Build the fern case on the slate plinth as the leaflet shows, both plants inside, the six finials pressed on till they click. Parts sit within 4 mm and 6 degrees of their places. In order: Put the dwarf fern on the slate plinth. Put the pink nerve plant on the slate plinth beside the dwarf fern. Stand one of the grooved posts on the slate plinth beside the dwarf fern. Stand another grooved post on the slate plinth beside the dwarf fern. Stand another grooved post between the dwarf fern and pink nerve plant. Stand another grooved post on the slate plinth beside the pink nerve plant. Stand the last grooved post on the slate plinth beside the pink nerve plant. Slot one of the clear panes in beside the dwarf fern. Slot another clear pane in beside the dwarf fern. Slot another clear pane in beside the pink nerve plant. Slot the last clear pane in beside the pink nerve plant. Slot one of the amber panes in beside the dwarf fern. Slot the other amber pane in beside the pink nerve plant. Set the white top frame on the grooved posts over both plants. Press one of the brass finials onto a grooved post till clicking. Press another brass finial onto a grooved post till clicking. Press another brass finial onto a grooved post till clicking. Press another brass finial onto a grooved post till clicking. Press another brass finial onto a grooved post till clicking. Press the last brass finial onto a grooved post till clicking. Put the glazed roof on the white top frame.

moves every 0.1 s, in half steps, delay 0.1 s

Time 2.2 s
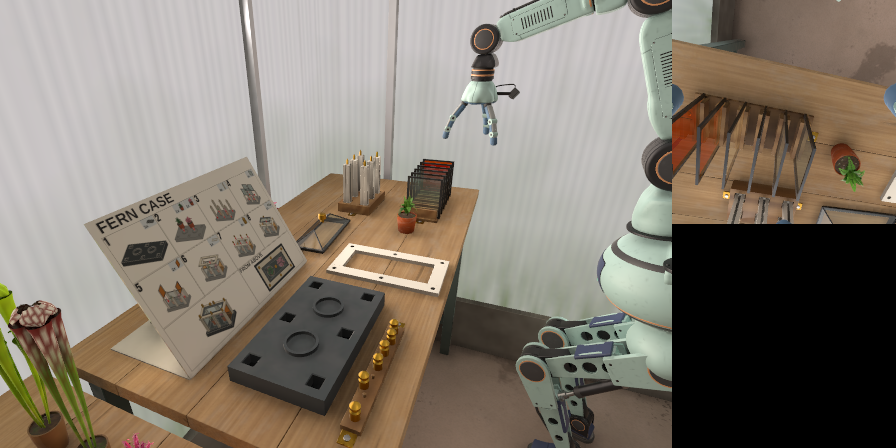C524 R599560531500600499433500425142t500418647i571541647m429541647e671475487

hold
B501501501
B503504503
B506509505
B509514508
B511517511
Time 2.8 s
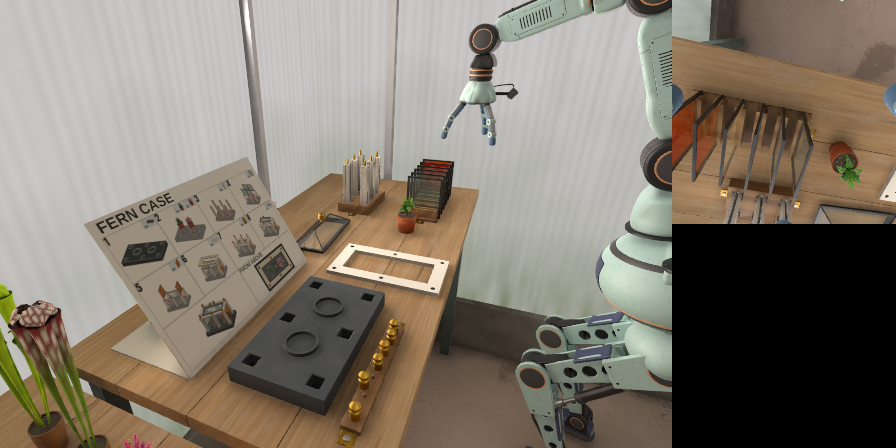C524 R597560530500600499434499425142t500418647i571541647m429541647e669475486

B514521514
B517525516
B519528518
B520531520
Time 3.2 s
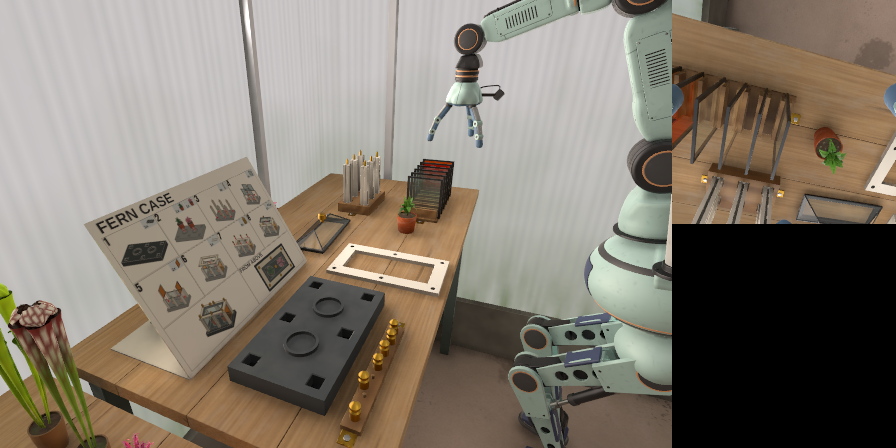C524 R584560523500600499437500422142t500418647i571541647m429541647e658475483

B521533521
B523534522
B524536523
B524537524
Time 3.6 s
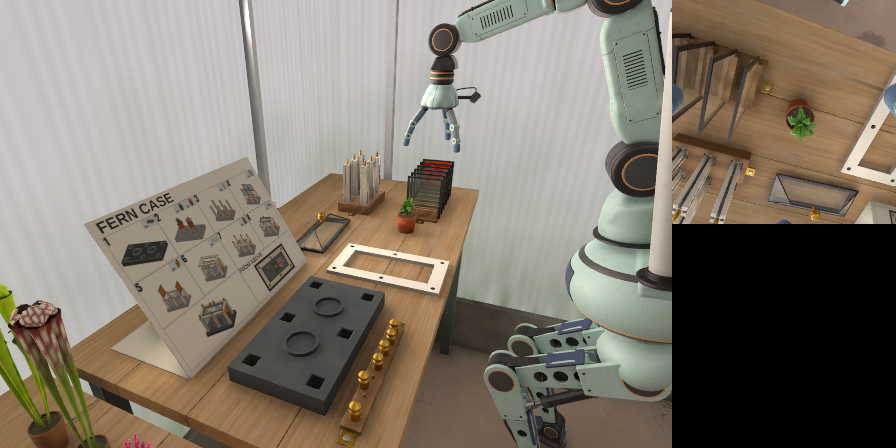C524 R565560512500600499442500418142t500418647i571541647m429541647e640475476

B525538524
B525538524
B524537524
B524537524
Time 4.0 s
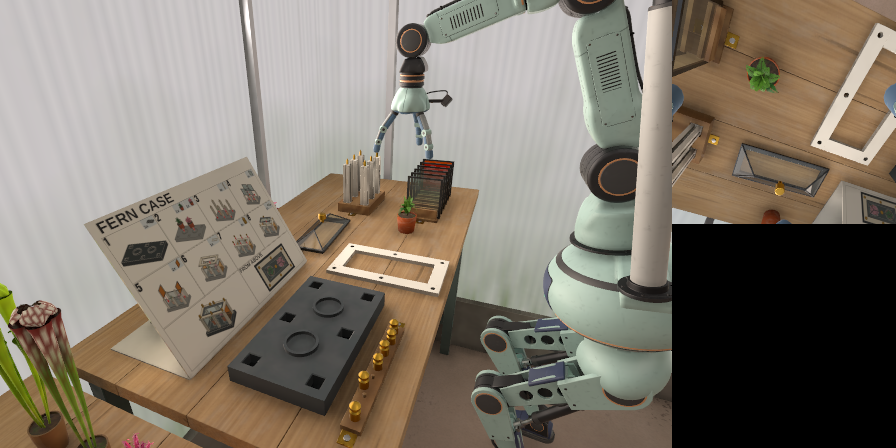C524 R543560497500600499448500414142t500418647i571541647m429541647e621475467

B523535522
B522533521
B520530519
B518527517
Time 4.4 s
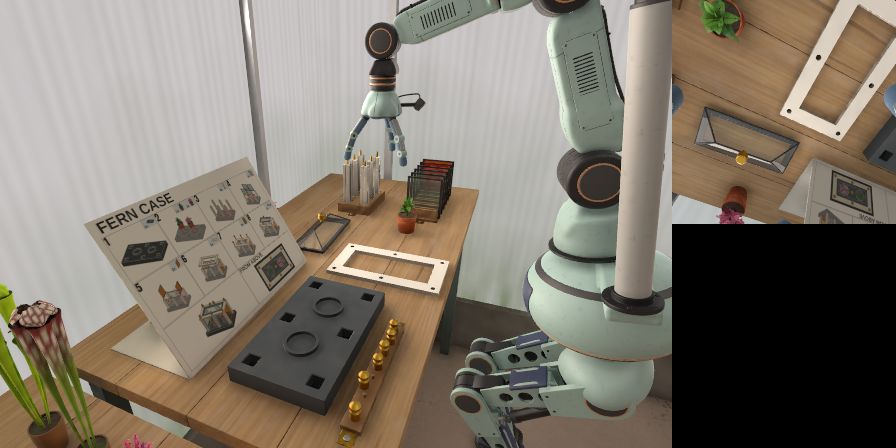C524 R524560482500600499455500411142t500418647i571541647m429541647e604475458

B516524515
B514521514
B511517511
B508512508
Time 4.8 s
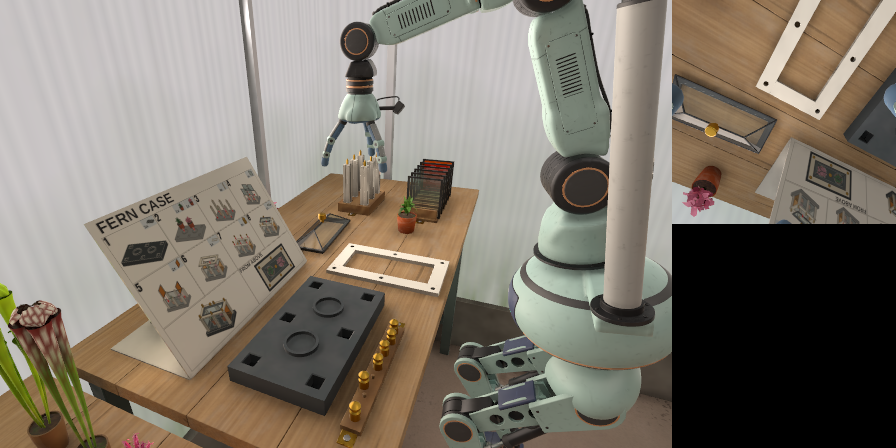C524 R511560471500600500459500409142t500418647i571541647m429541647e592475450

B505508505
hold
hold
hold
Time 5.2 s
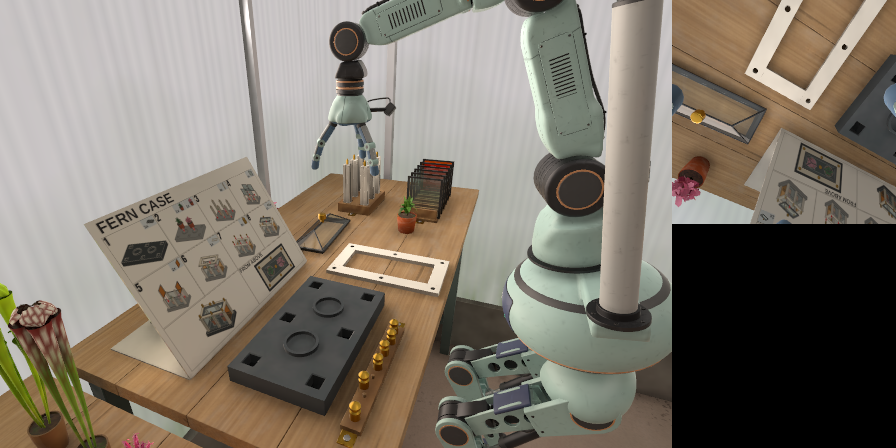C524 R507560466501600500460500408142t500418647i571541647m429541647e588475447

hold
hold
R504484504
R513474511500502500500t500505500i495497500m505497500
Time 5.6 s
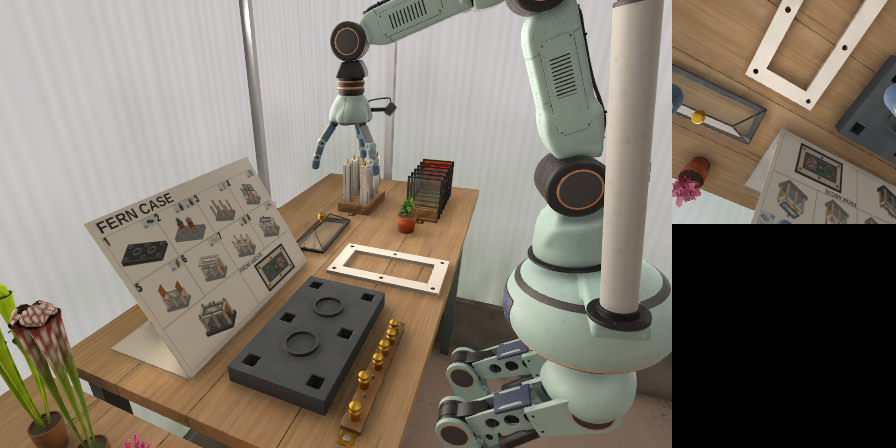C524 R507560467500600499460500408142t500418647i571541647m429541647e589475447

R533494531500508500500t500512500i490494500m510494500
R552522551500514500500i490494500m510494500
R563538562500516500500t500509499i491495499m509495499
R565544562502516500500t500506500i491495500m509495500
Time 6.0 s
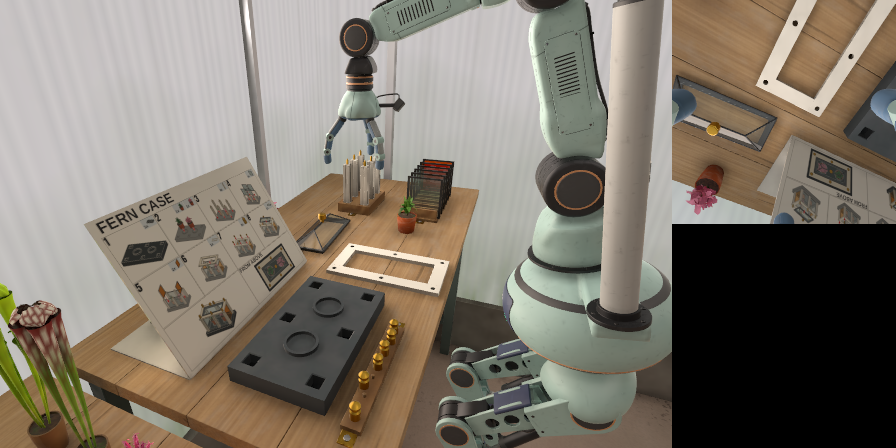C524 R514560473500600499455499411127t500429647i562535647m438535647e593474447

R567548562502516500500t500506500i491495500m509495500
R565546562500514500500t500506500i496498500m504498500
R567548564500516498500t500507500i496498500m504498500
R565548562502516498500t500500501i494496500m506496500
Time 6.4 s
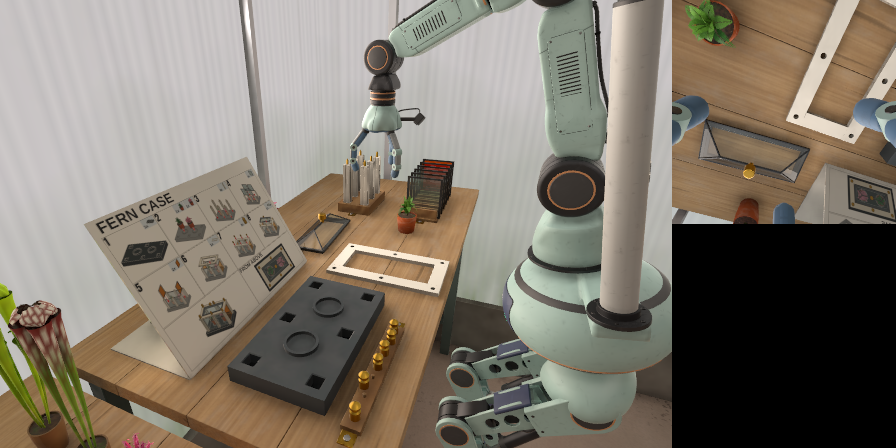C524 R528570487499600499445499417107t500436647i552530647m448530647e597473447

R565546562502516500500t500516501i473484497m527484497
R563548560502516500500t500502500i500500499m500500499
R556560553502514498500t500501499i506504500m494504500
R543568542500510498500
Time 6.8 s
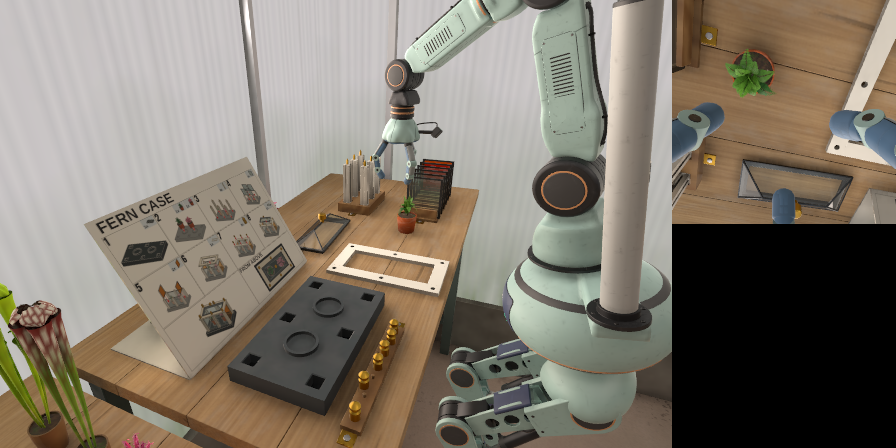C524 R542580501499600499435499424076t500447648i537521646m463521646e596474449

R524558524
R511544511502502500500
R502524502
hold
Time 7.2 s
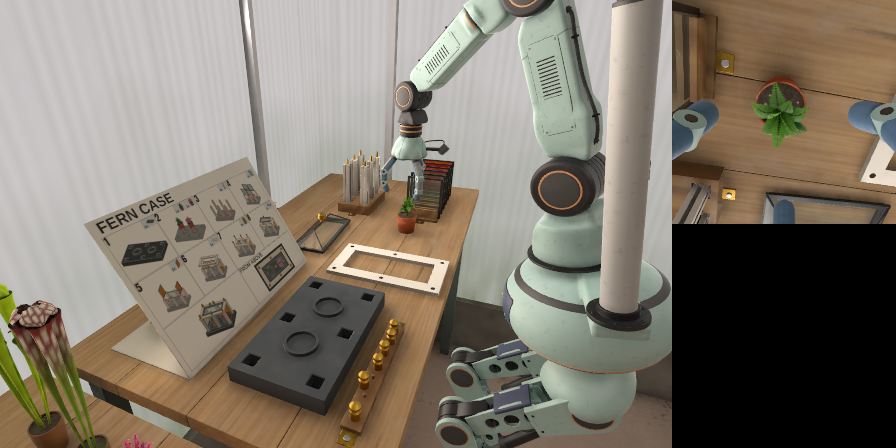C524 R548593507499600499431499427099t500442647i549529647m450529647e592476455

hold
hold
R502516500
R504534502
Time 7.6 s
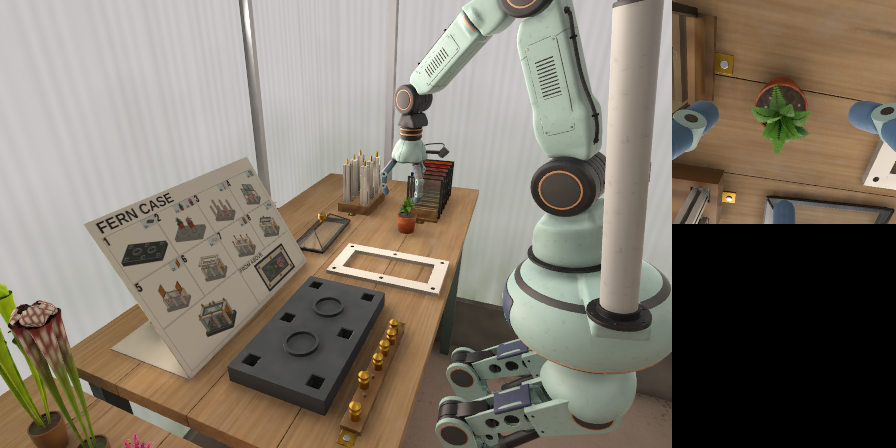C524 R548594507499600500431499427099t500442647i550529647m450529647e591476456

R504550502500500498500
R504558502
R502562500
R500560500
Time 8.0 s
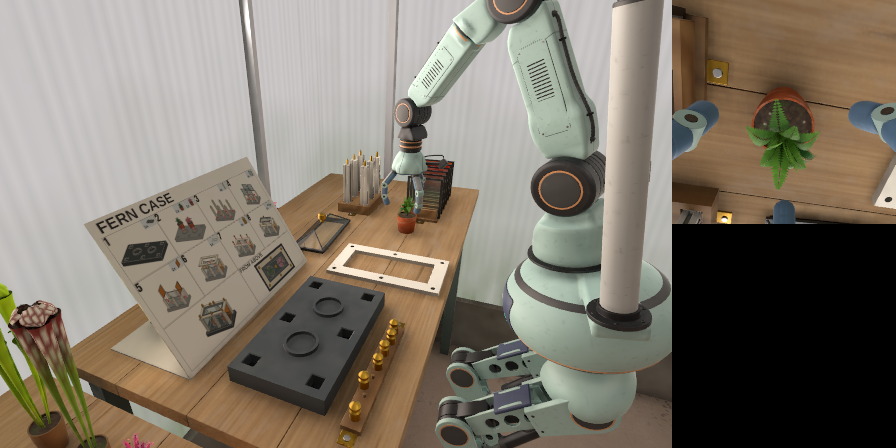C524 R549603507500600500431500427099t500442647i550529647m450529647e587479461

R500552500
R500540500
R500520500
hold
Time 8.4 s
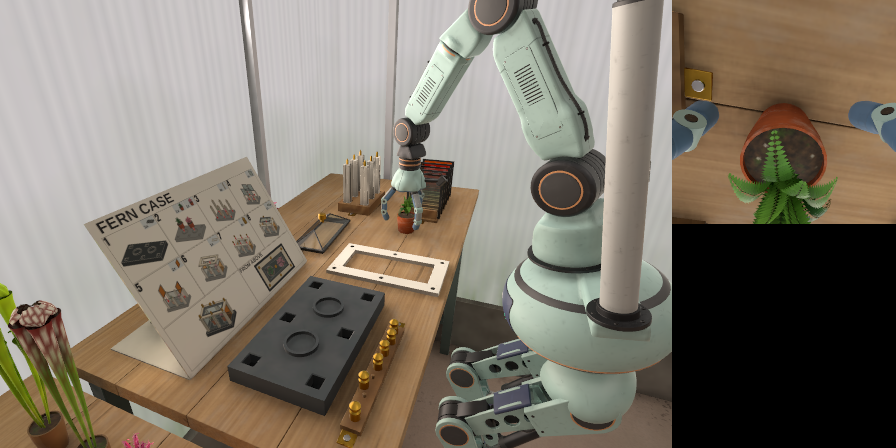C524 R549615508500600500431500427099t500442647i550529647m450529647e581483467

hold
Rt500508500i495497500m505497500
Rt500514500i490494500m510494500
Ri490494500m510494500
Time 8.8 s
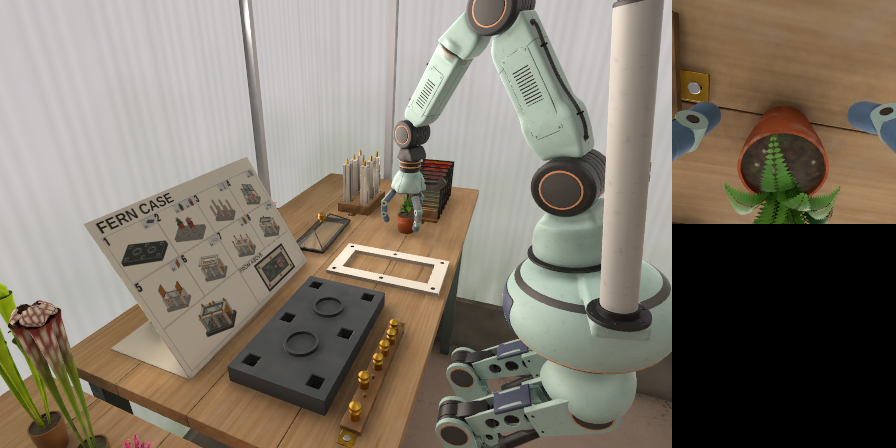C524 R549616508500600500431500427089t500449647i546526647m454527647e581483467

Rt500509500i490494500m510494500
Rt500511500i490494500m510494500
Rt500512500i490494500m510494500
Rt500508500
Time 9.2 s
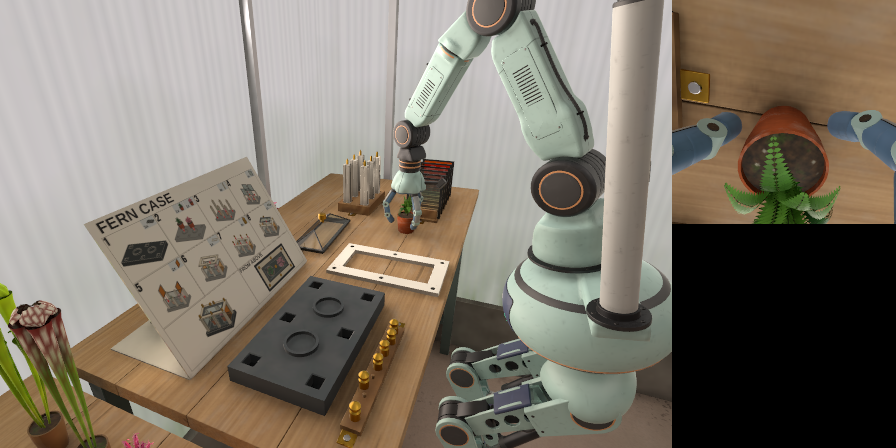C524 R549616508500600500431500427064t500461647i535520647m465520647e581483467

Rt500504499i494497499m506497499
Rt500506498i491495497m509495497
Rt500507498i490494497m510494497
R500498500t500508498i489494497m510494497
